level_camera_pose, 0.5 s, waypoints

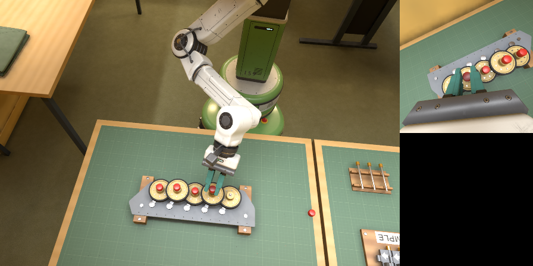R 50 821 297, -23 78 -58, -93 0 37, 21. Base. Camera 949, 1 86 51, 100 -1 0
R512705324477578442407500537021 B500500500

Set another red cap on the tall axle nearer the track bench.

R513707324477578442407500537000
